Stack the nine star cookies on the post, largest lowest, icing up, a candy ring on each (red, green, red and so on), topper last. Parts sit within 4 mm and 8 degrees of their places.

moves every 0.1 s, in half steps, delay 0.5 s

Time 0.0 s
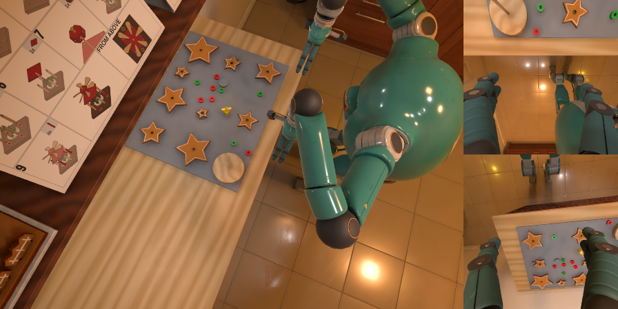C572 R573696406501600500457500410126t500425646i512574647m488574647e608651471 L549703331499600500543500590126t500575645i512426647m488426647e565660259

hold
R502492500e492508497 L500492500
R504474499500500502500e488512498 L502474498500500502500e502482498
R504454497501500504500e489504491 L504456497501500504500e502472498
R502444498e494492487 L504446497e498468500
R502448498502500500500e498490482 L502448500e496470503
R500460500e504490483 L498458500e495476505
R496480503500500498500e508498487 L496478503e493486505
R493500505497500496500e505514491 L494500503497500496500e487506508
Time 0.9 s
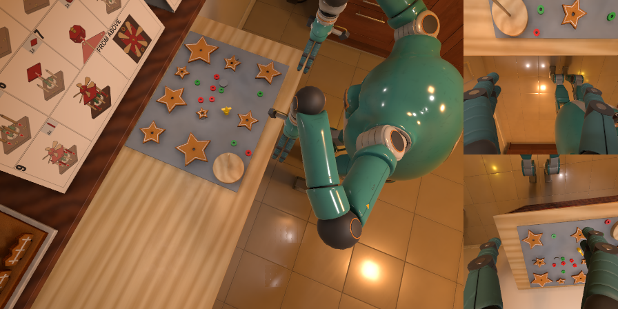C572 R573690406499600500457500410126t500425646i512574647m488574647e606652470 L550698331498600501543500590126t500575645i512426647m488426647e565657259

R494510503e497520496 Le487516508
hold
hold
hold
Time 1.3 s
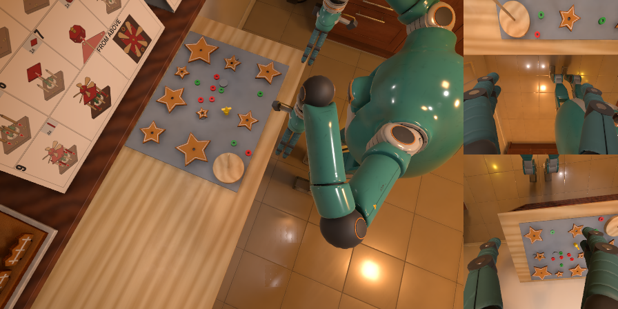C572 R573681406499600501457500410126t500425646i512574647m488574647e607650466 L550688331498600501543500590126t500575645i512426647m488426647e564652260

L502498500
B500502502
B501506505
B503511509
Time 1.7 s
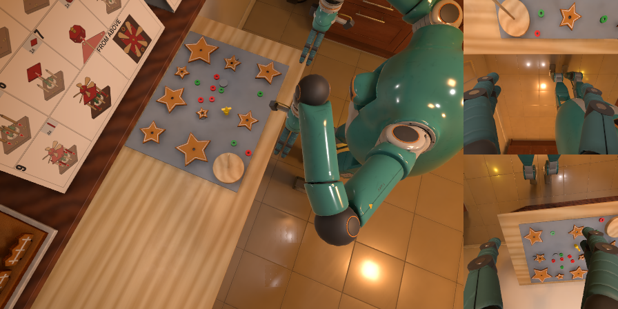C572 R572683406501600500457500410126t500425646i512574647m488574647e606653466 L549690331499600500543500590126t500575645i512426647m488426647e562654261

B504516513
B504521517
B505526520
B506529522
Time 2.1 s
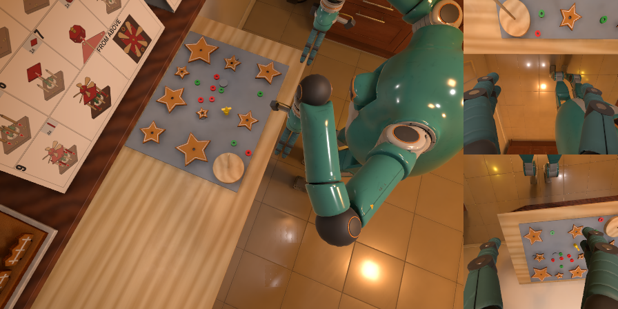C572 R572682405501600500458500409126t500425646i512574647m488574647e605653465 L549689330499600500543500590126t500575645i512426647m488426647e562654259

B506531525
B507533527
B507536529
B507537530
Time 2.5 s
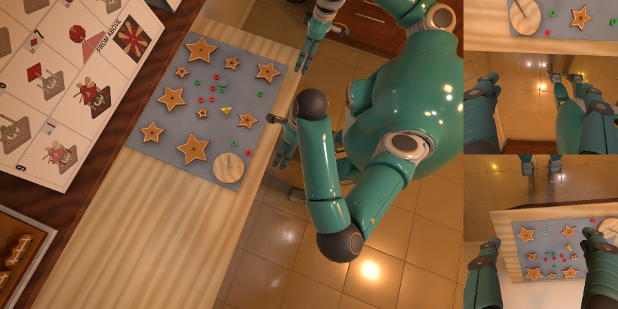C572 R565682394501600500462500407126t500425646i512574647m488574647e595653455 L545689318499600500538500592126t500575645i512426647m488426647e562654248

B507538531
B507538530
B507537530
B507535528
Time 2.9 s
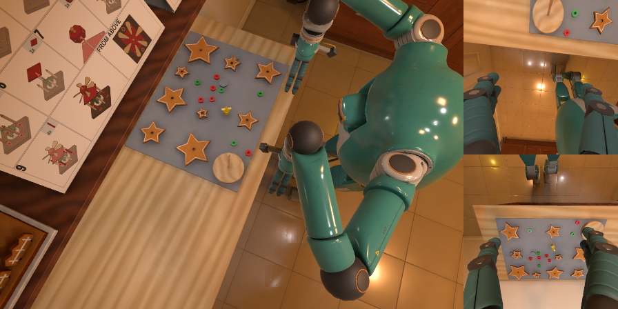C572 R554682375501600500470500405126t500425646i512574647m488574647e580653439 L541689298499600500531500595126t500575645i512426647m488426647e563653229

B507534527
B507532525
B506528523
B505524520
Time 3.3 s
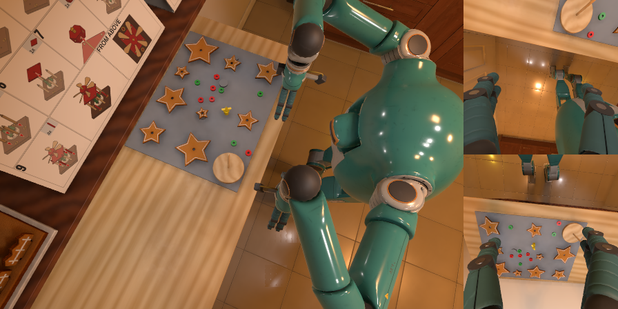C572 R544682352501600500478500402126t500425646i512574647m488574647e563653418 L537690273499600500522500598126t500575645i512426647m488426647e566653208

B504520516
B503515512
B502511509
B501506505
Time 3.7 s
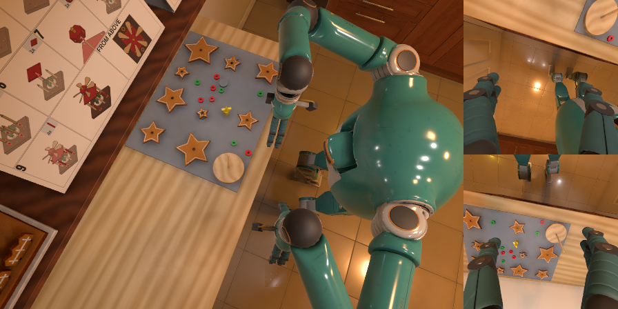C572 R536682332501600500486500401126t500425646i512574647m488574647e551653399 L536690253499600500515500599126t500575645i512426647m488426647e570653190

hold
hold
R500502502 L500500502
R496516499500500498500e488524497 L498514500500500498500e488522499
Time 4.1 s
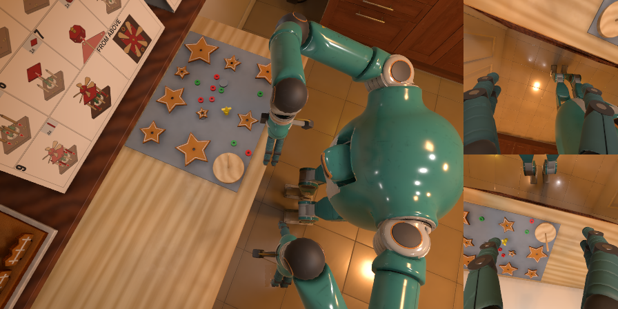C572 R533682321501600500490500401126t500425646i512574647m488574647e545653389 L536690243499600500511500599126t500575645i512426647m488426647e573653181

R494536499501500496500e471556494 L494536499499500496500e473552500
R494554501499500496500e460578495 L494554501499500496500e466572499
R498554502e464570498 L498552502e474576496
R504546501e473552500 L504548501e480572496
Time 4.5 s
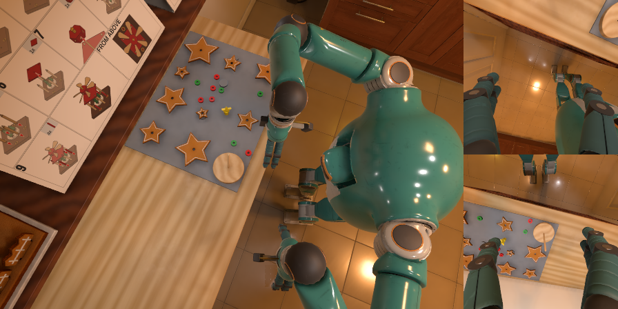C572 R533682321501600500490500400126t500425646i512574647m488574647e545653389 L537689243499600500510500599126t500575645i512426647m488426647e573653181

R506538499502500502500e480538500 L506540499500500502500e484564497
R504530499502500502500e484532499 L504530499e482560500
R504520499502500502500e487528495 L502520498500500502500e477560503
Re493512496 L502508500501500504500e481544504
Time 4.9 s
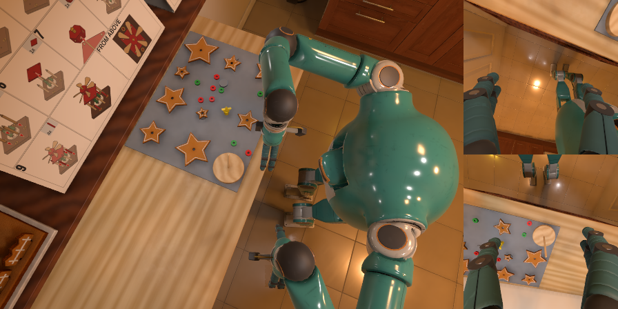C572 R532693321504600499490500400126t500425646i512574647m488574647e538667388 L535700243502600500510500599126t500575645i512426647m488426647e567667180

R502496500500500502500 L502498500
hold
hold
hold
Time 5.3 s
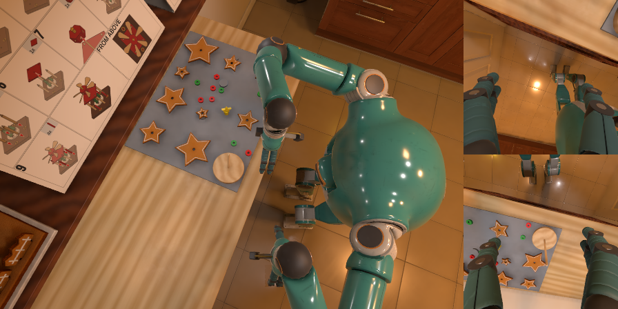C572 R533700321501600500490500400126t500425646i512574647m488574647e534675388 L536707242500600500510500599126t500575645i512426647m488426647e563680180

E499499
E484492
E456478
E421461
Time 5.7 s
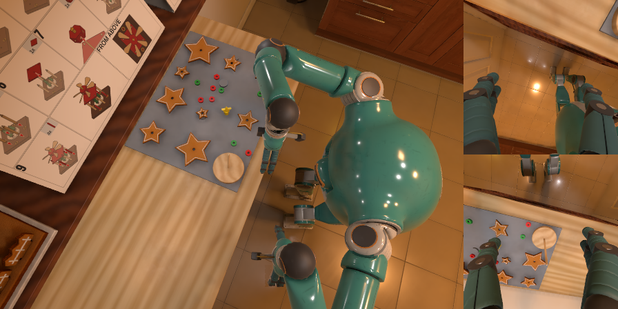C572 R533699321501600500490500400126t500425646i512574647m488574647e534674388 L537707242499600500510500599126t500575645i512426647m488426647e562682180

E392446
E377438
E380439
E401450
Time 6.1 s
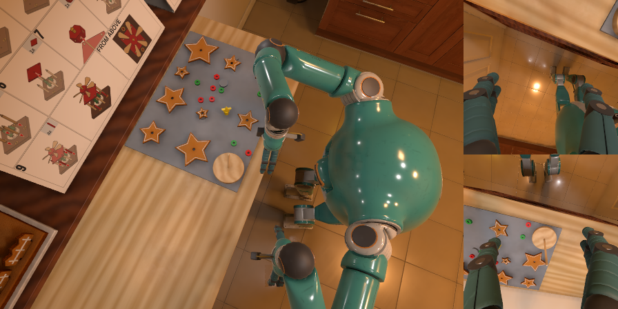C572 R533700321501600500490500400126t500425646i512574647m488574647e534675388 L537707242499600500510500599126t500575645i512426647m488426647e562683180

E435467
hold
hold
hold
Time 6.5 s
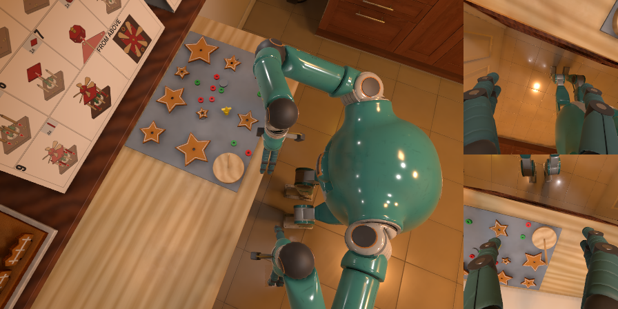C572 R533700321501600500490500400126t500425646i512574647m488574647e534675388 L537707242499600500510500599126t500575645i512426647m488426647e562683180

hold
hold
hold
hold
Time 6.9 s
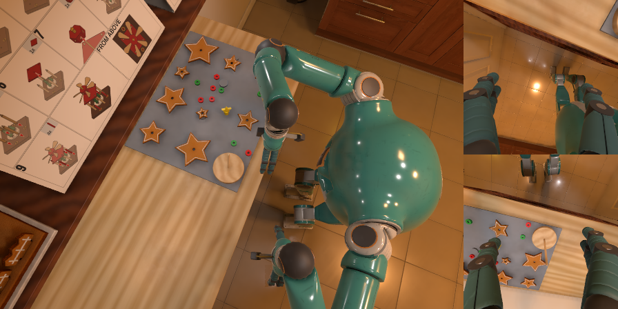C572 R533700321501600500490500400126t500425646i512574647m488574647e534675388 L537707242499600500510500599126t500575645i512426647m488426647e562683180

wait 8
R495502515501500502500t500502500i500498500m500498500e507492519
R487506532502502503500t500510500i500490500m500490500e516482537
R479512550501506506500t500509503i500493502m500493502e526472561
R472520562502506511500t500501500i500499500m500499500e537474576
R467528579503508512500t500501499i500497499m500497499e551470586
R463530589503508512500t500500498i500498499m500498499e559472588
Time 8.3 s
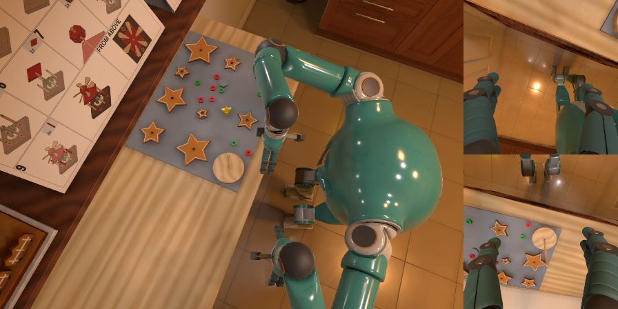C572 R533700322500600500490500400126t500425646i512573647m488573647e535674389 L537707242499600500510500599126t500575645i512426647m488426647e562683180

R460534595503508512500t500502499i500497499m500497499e561484584
R458536599503508512500t500506501i500496501m500496501e557508580
R458536599503508512500t500522503i500484502m500484502e551524572
R459536598503508512500t500504501i500497501m500497501e553526566
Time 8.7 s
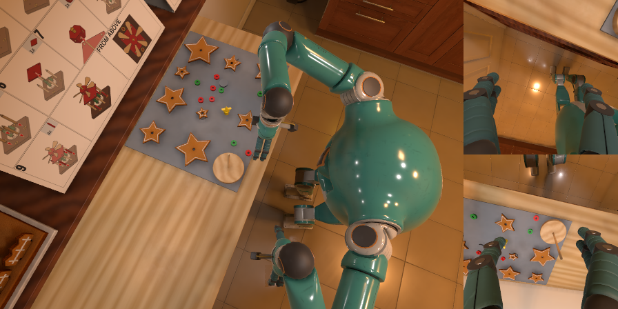C572 R527704335494600502485501401118t500432647i512567648m488567648e543668404 L537707242499600500510500599126t500575645i512426647m488426647e562682180

R458536596503508512500t500512501i500490501m500490501e553524559
R458534596504508514500t500489497i500509498m500509498e553520552
R458534599504508514500e553516545
R458534599503508512500e550520539
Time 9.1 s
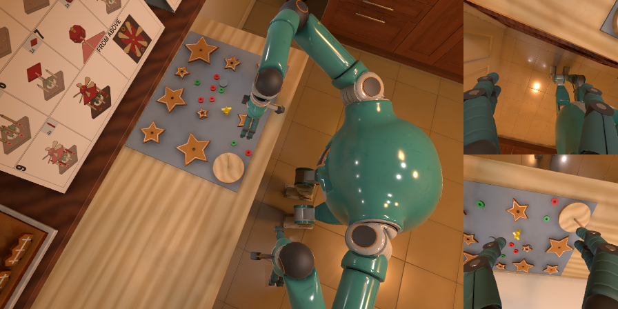C572 R518712356485599504479501402103t500440647i512560648m488560648e555669421 L537707242499600500510500599126t500575645i512426647m488426647e562683180

R458534599503508512500i500504499m500504499e544524534
R458532599504508514500
R458530599504508514500t500499500
R459532598503508512500 L500502500
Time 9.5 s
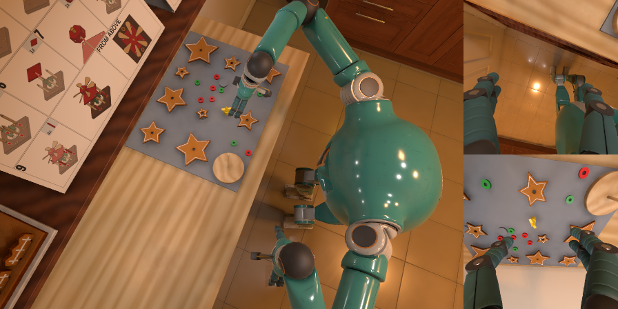C572 R509719377476597508474501404103t500440646i512560648m488560648e567673433 L537707242499600500510500599126t500575645i512426647m488426647e562682180

R458530596503508512500
R457530597504508514500
R457530597504508514500
R458530599504510514500
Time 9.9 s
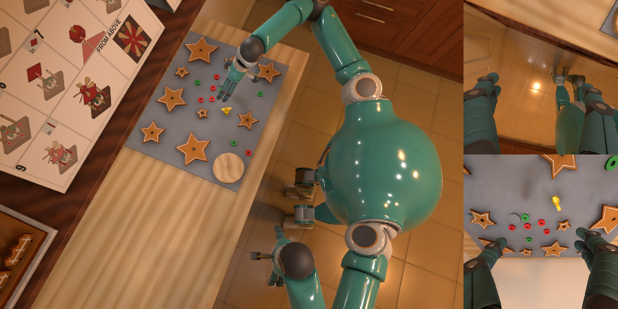C572 R500726399468594511468500405111t500435645i512564647m488564647e576677439 L537707242499600500510500599126t500575645i512426647m488426647e562682180

R458532599503508512500
R458532599503508512500
R458530596504508514500e494510499
R459530593504508514500
